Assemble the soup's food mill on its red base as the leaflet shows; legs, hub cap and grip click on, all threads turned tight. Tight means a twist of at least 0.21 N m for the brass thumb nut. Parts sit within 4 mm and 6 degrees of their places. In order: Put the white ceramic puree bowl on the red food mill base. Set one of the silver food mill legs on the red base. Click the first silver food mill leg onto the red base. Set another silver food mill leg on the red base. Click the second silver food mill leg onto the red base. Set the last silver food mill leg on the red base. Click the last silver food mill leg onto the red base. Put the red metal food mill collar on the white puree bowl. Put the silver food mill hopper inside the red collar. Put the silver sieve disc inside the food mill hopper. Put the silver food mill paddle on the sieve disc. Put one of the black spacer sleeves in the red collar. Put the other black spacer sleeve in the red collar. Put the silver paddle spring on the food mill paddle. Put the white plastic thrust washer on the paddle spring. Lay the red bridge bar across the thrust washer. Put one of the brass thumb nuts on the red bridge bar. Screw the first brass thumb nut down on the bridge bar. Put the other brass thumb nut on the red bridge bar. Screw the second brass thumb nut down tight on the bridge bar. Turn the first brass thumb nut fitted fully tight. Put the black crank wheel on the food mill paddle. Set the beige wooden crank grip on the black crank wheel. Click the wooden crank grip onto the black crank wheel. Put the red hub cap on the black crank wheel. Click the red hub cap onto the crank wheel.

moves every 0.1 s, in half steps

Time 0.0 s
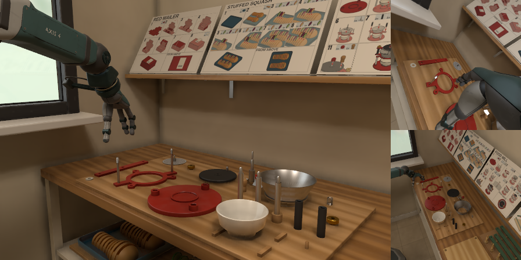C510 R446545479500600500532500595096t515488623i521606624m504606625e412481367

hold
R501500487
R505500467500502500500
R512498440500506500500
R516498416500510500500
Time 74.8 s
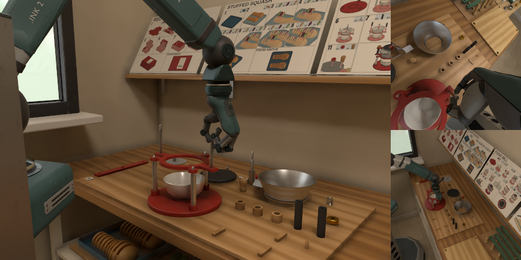C510 R509549455452580536564560452003t518533607i518558607m507545563e449442408

Rt500503498i500498500
Rt500499500i500501500
Rt500497500i500503500
Rt500495499i499505500
R500500500t499491500i499510500m500499505
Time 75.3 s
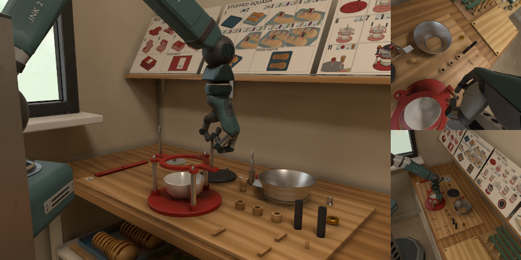C510 R509548455452580537564560452008t518529607i518561608m507545563e449442408

Ri499508500m500498507
Rt499498499m500498508
R500498500m500500506
R500492500t500502499
R500484500m499501502
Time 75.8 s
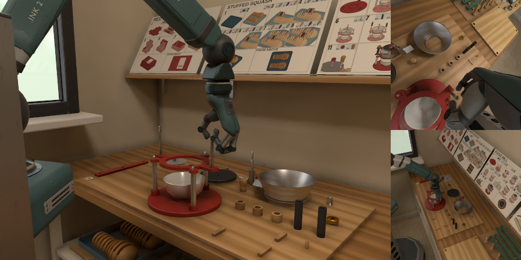C510 R509547455452580536564560452016t517524607i517569608m507543573e449442408

R498482499t500501500
R498484499m500500501
R500490500
hold
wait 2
Rt500500501i500501502m500500501
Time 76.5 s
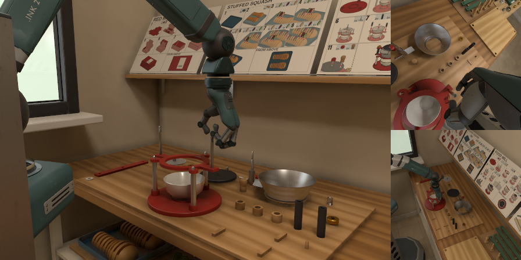C510 R509544455452580536564560452016t517525607i517569608m506544574e448441407

Rt501494509i500509511m499501512
Rt500481516i501522517m498514535
Rt501471515i503531513m499537546
Rt498470508i506526505m501557537
Rt499481502i506514500m502543518
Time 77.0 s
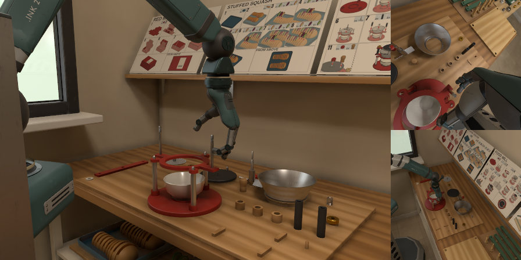C510 R509545455452580536564560452087t517494624i521604625m505587626e448441407

Rt498492499m501527502
Rt498497499m500512499
hold
hold
R509504499501510498500t500514502i500490501m500490500
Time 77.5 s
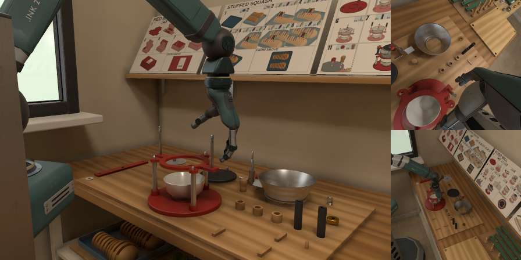C510 R509545455453580537563560451096t515489623i524604625m506605626e448441407

R519510497501522498500t500517502i500488501m500489500
R530516495502536496500t500515501i500488500m500489500
R542522494504546495500t500509499i500491499m500489499
R549526492505556493500t500509500i500490500m500489500
R555530493507562494500t500512500i500488500m500488500
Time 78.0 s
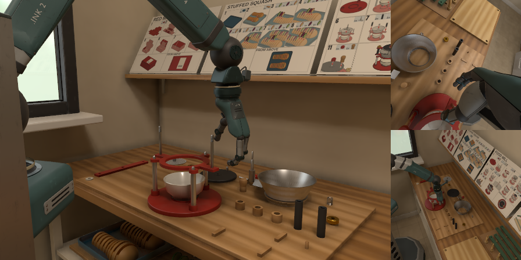C510 R519549454471580553544560433064t515508624i524587625m506588625e452443408

R557532494508564492500t500512500i500488500m500488500
R555534493509564493500t500510500i500488500m500488500
R557532494509564495500t500509500i500488500m500488500
R559532494510564496500t500509500i500495500m500489500
R558534496511564494500t500504500i500494500m501495500
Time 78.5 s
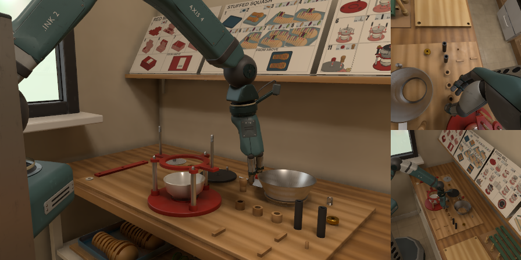C510 R538559453517575564498565424028t515525625i524569626m506568625e461449410

R556532495513562495500t500504500m501496500
R552530496512558496500t500504499i500496499m500498499
R546526498512550498500t500501500i500499500m500499500
R536520498508536497500t500501500
R523512497505524498500
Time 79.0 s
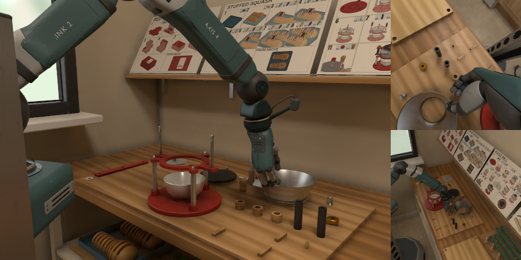C510 R552566452546568557469573439023t515528625i524566626m507566625e469456413

R512506498503514499500
hold
hold
hold
R501516507500498500500
R505534513500496500500
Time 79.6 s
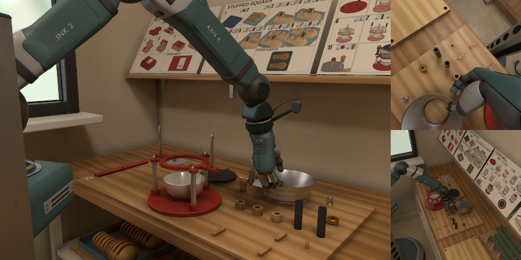C510 R553567452549567556467573441023t515528625i524566626m507566625e470458413

R509550519
R510556522500498500500
R509544519501498498500
R505530513
R501514507500498500500
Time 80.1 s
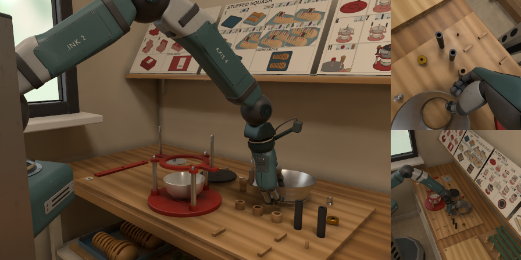C510 R555580458548567557468573440023t515528625i524566626m507566625e476466418

hold
R500500500
Rt500506500i500494500m500495500
hold
Rt500506500i500494500m500494500
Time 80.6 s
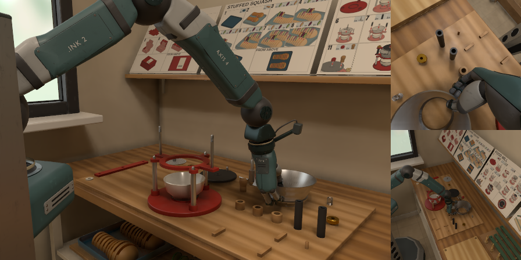C510 R555580458547567557469573440013t515533625i524561626m507562626e476467418

Rt500505500i500494500m500494500
Rt500505500i500494500m500494500
Rt500505500i500493500m500494500
Rt500501500i500494500m500494500
Rt500503499i500498499m500499499
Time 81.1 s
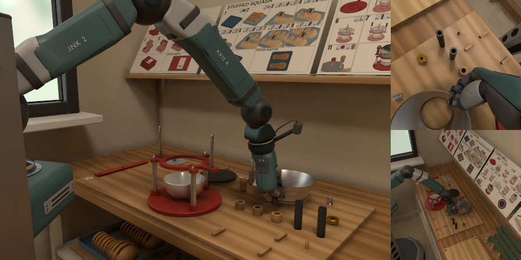C510 R555580458547567557469573440002t515536625i524553627m507554626e476467418

Rt501509497i499496498m499498498
Rt501516494i498494496m499496496
Rt502519492i498494496m499493496
Rt502518494i498493496m500494498
Rt502517494i498491496m500493498
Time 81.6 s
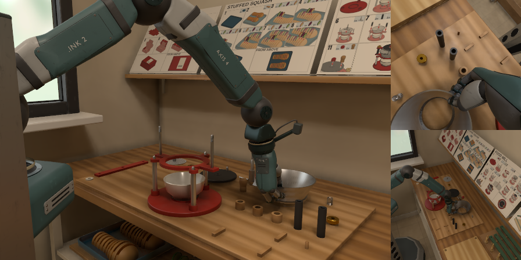C510 R555580458547567557469573439000t515539624i524553625m506553624e476467418

hold
Rm499493497
hold
hold
hold
R500484500
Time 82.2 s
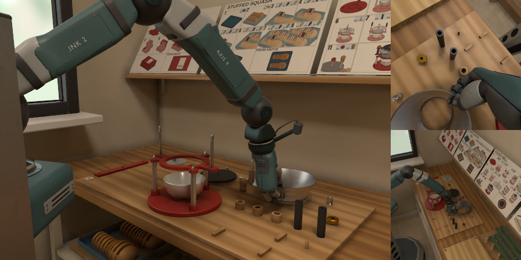C510 R555580458547567557469573439000t515539624i524553625m506553625e476467418

R500464500
R500444500
R494430500m500492496
R482410501
R467396501501498498500
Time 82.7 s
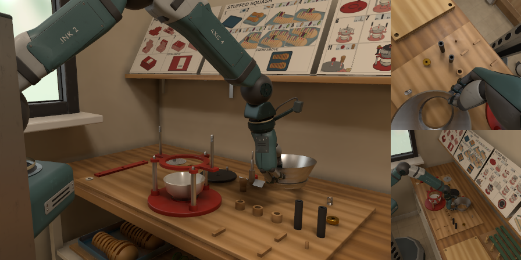C510 R554564458547568557468573439000t515539624i524553625m507554625e470458415

R446394499501496498500
R427402498500494500500
R415414497500492500500
R404422497500490500500
R399424497500490500500
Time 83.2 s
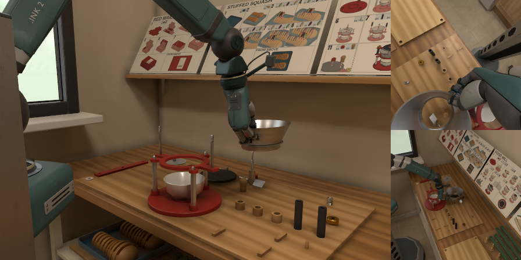C510 R534539456544567560473573438000t515539624i524552625m507554625e448441406

R397428498500490500500
R395434497500488500500i498492497m499491495
R390440497500486500500
R388458499500486500500
R389484497500484500500
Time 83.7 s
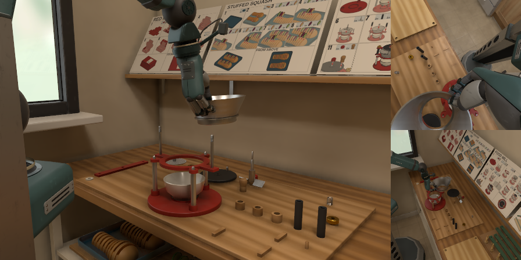C510 R505522455537567565480574435000t515539624i524552625m507554625e422433393

R405522499499484502500
R428556502499488502500
R455582503500492500500
R475592503
R487574501
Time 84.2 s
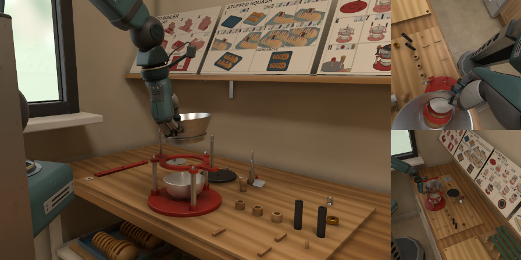C510 R489536454530567568486573433000t515539624i524552625m507554625e419432391

R493550501t503516494m498490495
R497524501500500500500
hold
hold
hold
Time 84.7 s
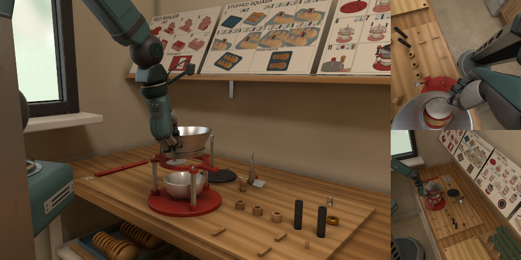C510 R488545454530567567486573433000t515539624i525552625m507554625e422433394

hold
hold
R497498503
hold
R497498503503500499500
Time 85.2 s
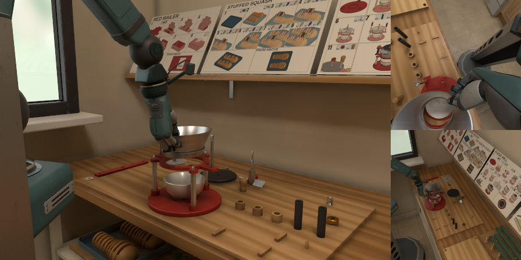C510 R488545454530567567486573433000t515539624i524552625m507554625e422433394

hold
hold
R498502504501504503500
R496504505501510503500
R495506507503512503500
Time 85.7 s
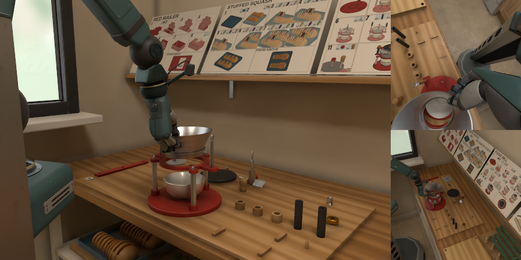C510 R488546455532567567483573434000t515539624i525552625m507554625e423433395

R494506504501512503500
R497508503501506503500
R497512501
R497510501
R497508501t504516494m499489494
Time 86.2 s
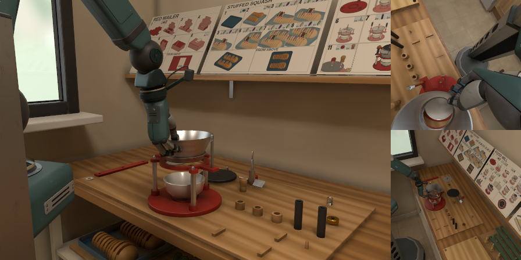C510 R487548455534568565478573435000t515539624i525552625m507554625e424433396

R499512502
R499518502
R498518499
R498516499
R498510499
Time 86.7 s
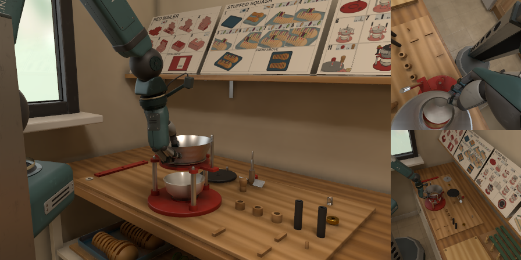C510 R487552455534568565478573435000t516539624i525552625m507554624e427434399

hold
hold
hold
hold
R499500502500502500500t501508497i499497498m499494497
Rt499500500i500499500m500499500
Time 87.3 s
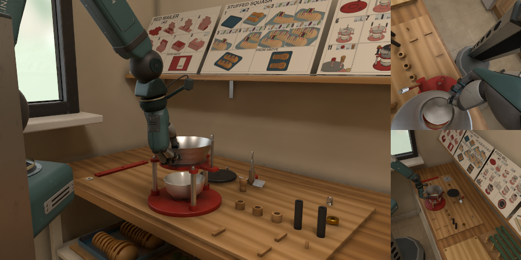C510 R487554455534568565478573435000t516539624i525552625m507554624e427434399

Rt500498500i500502500m500502500
Rt500496500i500504500m500505500
Rt500490500i501513500m500511500
Rt500490500i499513500m500511501
Rt500493500i499508500m499507501
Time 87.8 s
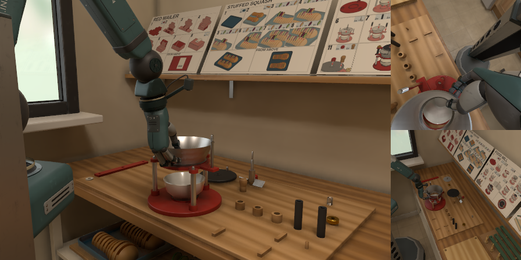C510 R487553455534568565478573436018t516530625i525563625m508563625e427434399

hold
hold
Rt499500500
R500490496
R496472488500502500500
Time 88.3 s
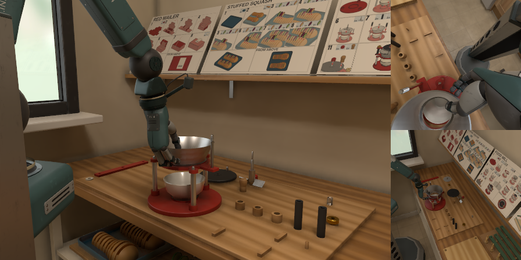C510 R487552455535568565478573436023t515527624i524566625m507566625e427434398

R495458481
R492448477500504500500
R495442487500498500500
R498438506499488497500
R502448531500474496500
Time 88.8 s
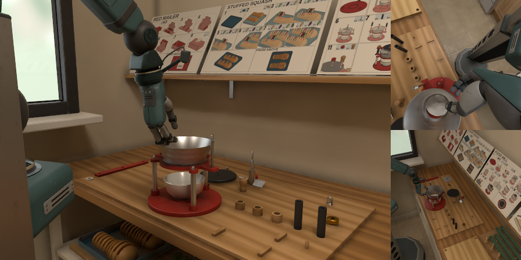C510 R486538452534567566480573435023t515527624i524566625m507566625e416432389

R503468555499458491500
R501486574499444487500
R499494584499436482500
R498500588499432482500
R499504591498432480500
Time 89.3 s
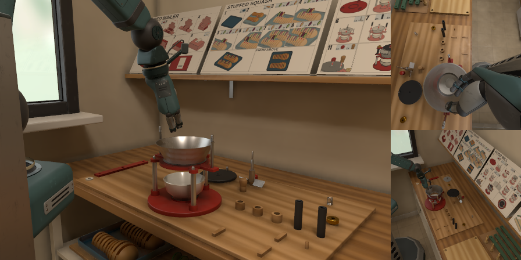C510 R485534474501567575530571436023t515527624i524566625m507566625e421433395

R499508595498432480500
R497512594499434478500
R497520596499434478500
R496528598497434475500
R498534599497434475500
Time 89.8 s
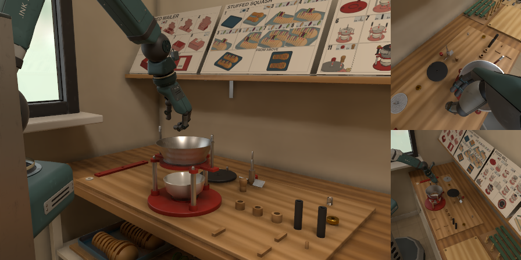C510 R484539499471572563575558469023t515527624i524566625m507566625e431437410

R496540598498434473500
R495542600499434471500
R495542600497436471500
R495544600497438471500
R492544601498438469500
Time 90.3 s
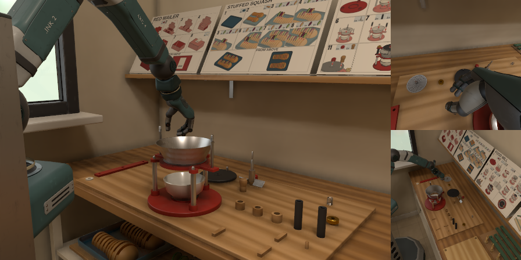C510 R482551525461584537592534520023t515527624i524566625m507566625e440448431

R492544601499438467500
R490544602497438466500
R490544602497440466500
R491544600498440464500
R489546599498440462500
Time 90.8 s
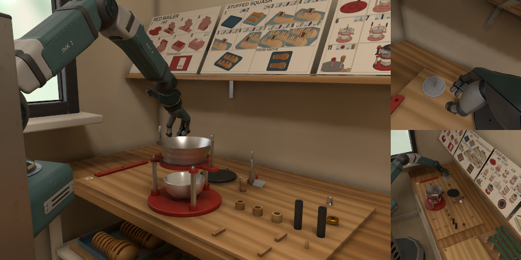C510 R481563551475596513572509569023t515527624i524566625m507566625e443466450

R488546601499442461500
R488546597500446463500
R490548587499450465500
R493548564501462472500
R495544537502478484500
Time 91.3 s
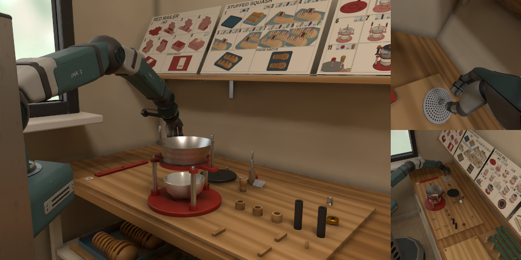C510 R479576573501600506536494593023t515528624i524566625m507566625e443491464

R498532516
R498516506501498498500
hold
hold
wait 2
R501500498
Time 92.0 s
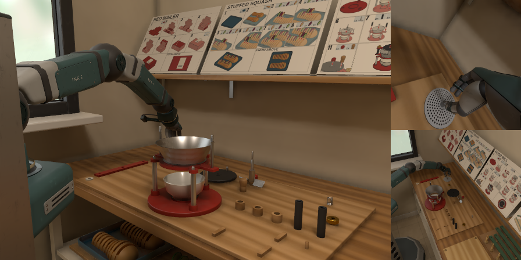C510 R479579574502600506534493594023t515528624i524566625m507566625e443496465

hold
R501500498
hold
hold
R500518500
R501538498
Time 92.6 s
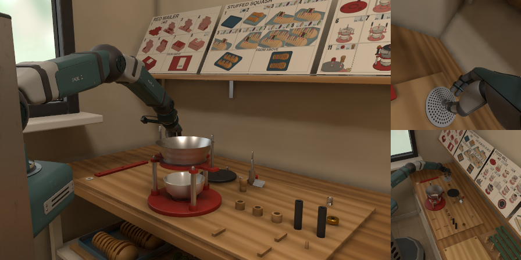C510 R479582574502600506534493594023t515528624i524566625m507566625e443497465

R501542498
R502532501
R500520500
hold
hold
Rt500505500i500495500m500495500
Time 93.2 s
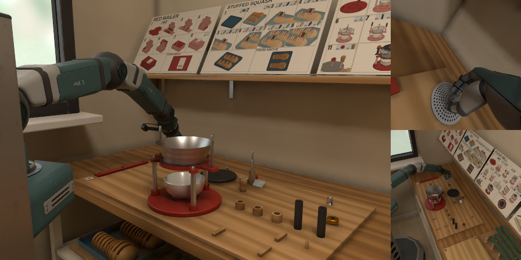C510 R479588574502600506534493594023t515528624i524566625m507566625e444501466

hold
Rt500505500i500495500m500495500
Rt500505500i500495500m500495500
Rt500505500i500495500m500495500
Rt500505500i500495500m500494500
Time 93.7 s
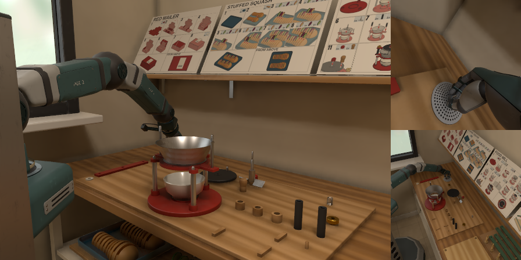C510 R479588574502600506534493594011t515533625i524559626m507559626e444501466

Rt500501500i500494500m500494500
Rt501505498i499498499m500498498
Rt501510496i499497498m499497497
Rt502516495i498496498m499496497
Ri498494498
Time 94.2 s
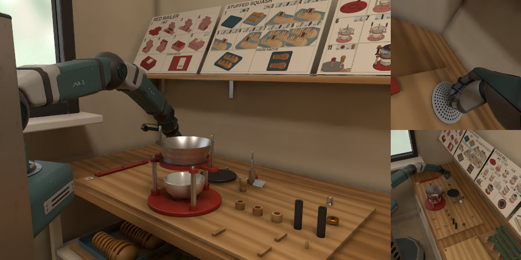C510 R479588574502600506534493594006t515535624i524557625m506556625e444501466

Rt501513496m500494497
Rt501511496i499492497
hold
hold
R500482500
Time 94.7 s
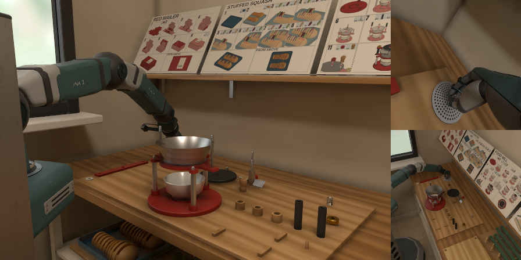C510 R479588574502600506534493594005t515536624i525556625m506556625e444501466

R502464496
R509452480500502500500
R516448457500506500500
R524442432500508500500
R531440411500510500500
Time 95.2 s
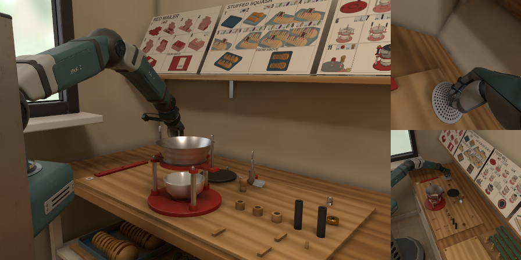C510 R482575565503600507537493592005t515536624i525556625m506556625e444484460

R535438402500510500500
R535436400498512499500
R537438401497512501500
R537438401497512501500
R537438401497514501500
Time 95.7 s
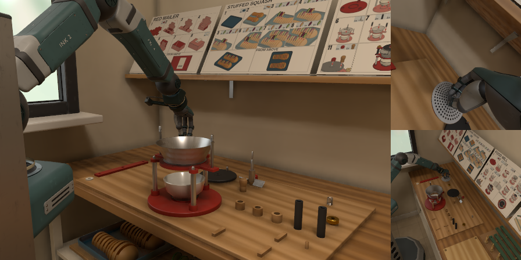C510 R491559538504600507547492588005t515536624i525556625m506556625e445460443

R537438401497514501500
R535440400498514499500
R534442397498514499500
R526446392498516499500
R515454387499516502500
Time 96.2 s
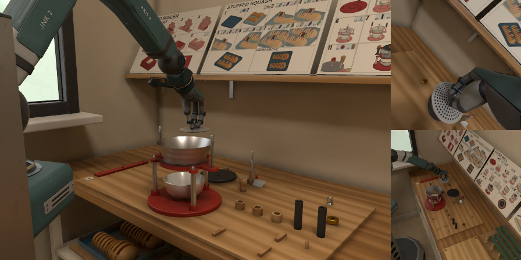C510 R500543511505600507559492580005t515536624i525556625m506556625e440444422

R501466383497514501500
R489480382498512499500
R478500387498512499500
R472520395497510501500
R478546419497508501500
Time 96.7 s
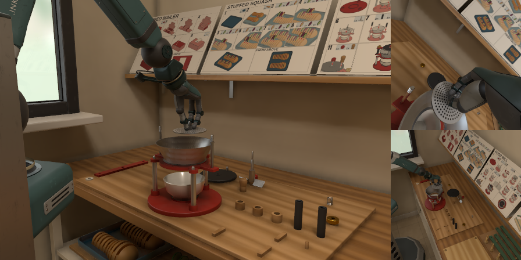C510 R495540480505600506568492573005t515536624i525556625m506556625e429435403

R486566446497506501500
R495564470
R499546487
R500522496
hold
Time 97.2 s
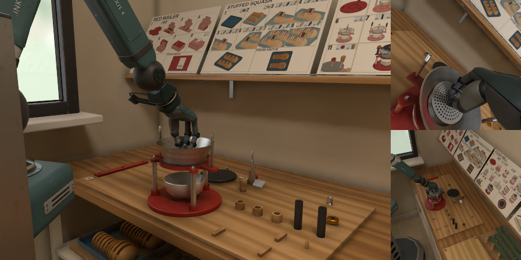C510 R493553472505600505570493571005t515536624i525556625m506556625e433436406

R502500501
hold
R500500500t501512496i498493497m500495498
R498504499502502501500
R499508497503504503500
R501512498501504503500
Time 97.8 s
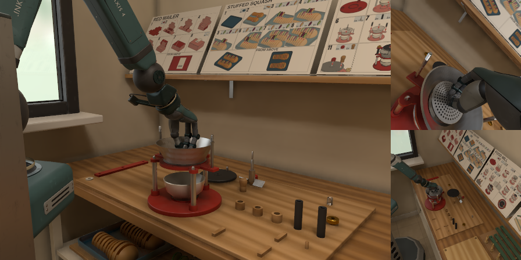C510 R493554472504600506571493571005t515536624i525556625m507556625e433436406

R500516500
R500518500
R500518500
R498516499
R498514499
